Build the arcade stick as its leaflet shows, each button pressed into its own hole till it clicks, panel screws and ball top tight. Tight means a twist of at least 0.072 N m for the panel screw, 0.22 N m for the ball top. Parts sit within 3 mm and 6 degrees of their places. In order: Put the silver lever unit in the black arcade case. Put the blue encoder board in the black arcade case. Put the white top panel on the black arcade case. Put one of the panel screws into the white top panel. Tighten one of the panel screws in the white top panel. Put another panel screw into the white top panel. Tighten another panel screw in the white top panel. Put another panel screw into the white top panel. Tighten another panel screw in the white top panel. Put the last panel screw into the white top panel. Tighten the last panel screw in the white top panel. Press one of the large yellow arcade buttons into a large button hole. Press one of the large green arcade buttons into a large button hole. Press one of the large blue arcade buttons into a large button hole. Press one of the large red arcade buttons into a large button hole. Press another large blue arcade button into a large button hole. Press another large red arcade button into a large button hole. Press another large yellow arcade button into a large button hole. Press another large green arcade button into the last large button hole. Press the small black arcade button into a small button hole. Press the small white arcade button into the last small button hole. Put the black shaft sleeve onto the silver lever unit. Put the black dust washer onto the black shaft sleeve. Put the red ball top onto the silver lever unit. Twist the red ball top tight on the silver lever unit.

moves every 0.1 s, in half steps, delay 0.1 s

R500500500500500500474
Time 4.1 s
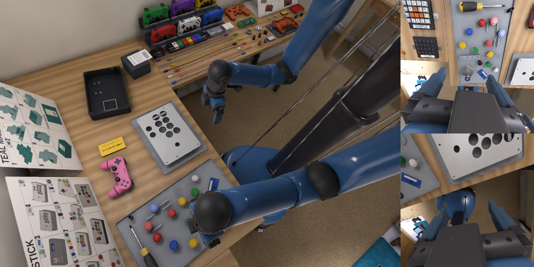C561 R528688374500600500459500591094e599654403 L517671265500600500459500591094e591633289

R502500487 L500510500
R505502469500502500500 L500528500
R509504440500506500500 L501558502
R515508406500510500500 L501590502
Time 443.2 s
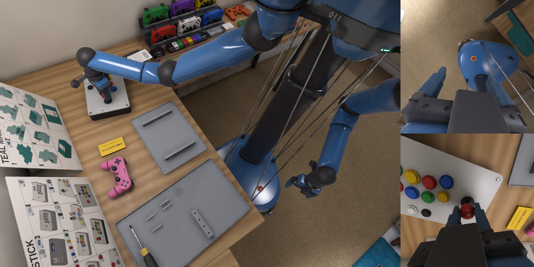C561 R409716409501600500568500427033e487658396 L639756313500600500411500546094e674673381

hold
hold
hold
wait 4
R503498500500548500500
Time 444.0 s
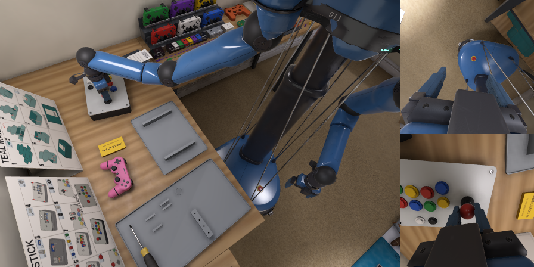C561 R409716409501600500555500416033e488658396 L639756313500600500411500546094e674673381

R502498499500586500500
R502498499500562500500
hold
R502498499499504498500
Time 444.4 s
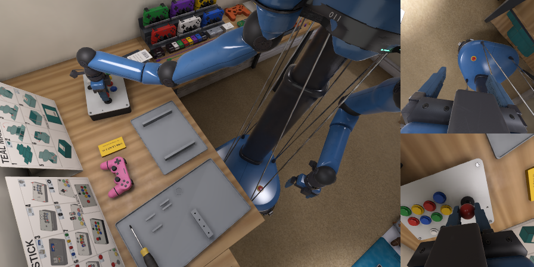C561 R409716409500600500518500402033e488659396 L639756313500600500411500546094e674673381

hold
hold
R502496499498502501510
R502496499498502501508
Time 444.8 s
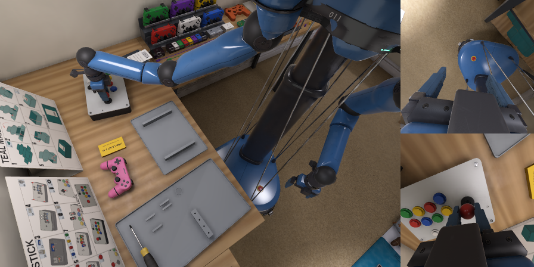C561 R409716409501600500516500401033e488658396 L639756313500600500411500546094e674673381

hold
hold
hold
hold
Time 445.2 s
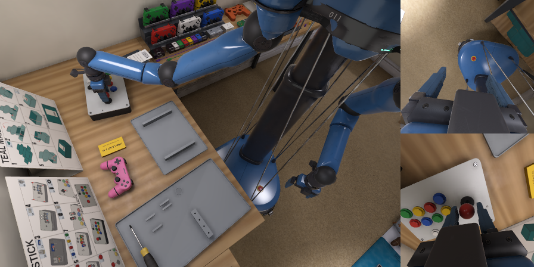C561 R409716409500600500516500401043e488659396 L639756313500600500411500546094e674673381

R501502502500498500500
R500502500500484500500
R500500500500468500500
R500498500500454500500
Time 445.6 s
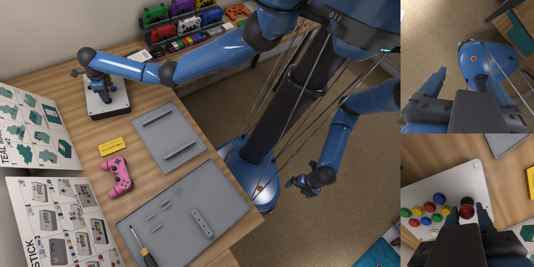C561 R409716409500600500521499402041e488659396 L639756313500600500411500546094e674673381

R500498500500444500500
R500500500500440500500
R500500500500444500484
R500500500500470500500
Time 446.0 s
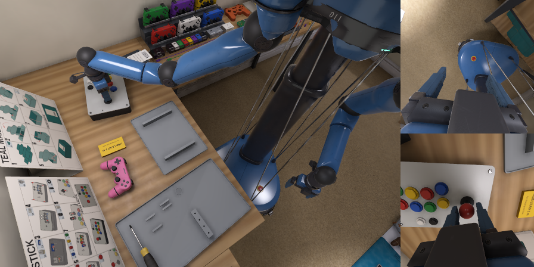C561 R409716409500600500557500418041e488659396 L639756313500600500411500546094e674673381

R500500500500498500500
R500500500500520500500
R503500500500532500500
R502500499500524500500
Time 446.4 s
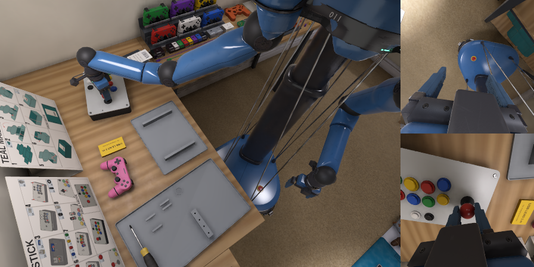C561 R409716409500600500563500423033e488659396 L639756313500600500411500546094e674673381

hold
R500500500500504500490
hold
hold
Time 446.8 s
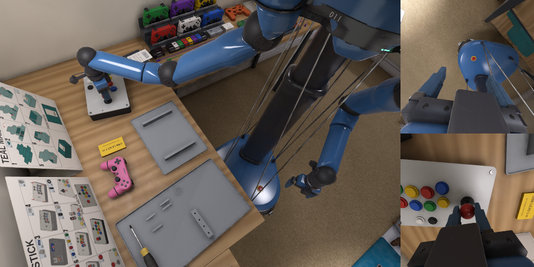C561 R409716409500600500555500417033e488659396 L639756313500600500411500546094e674673381

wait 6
R500502500
hold
hold
R499502498500532500500
R499502498500558500500
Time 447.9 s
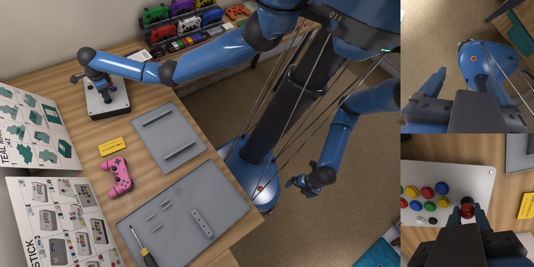C561 R409716409500600500552500415033e488659396 L639756313500600500411500546094e674673381

R500502500500544500500
hold
hold
R499502498500504500510
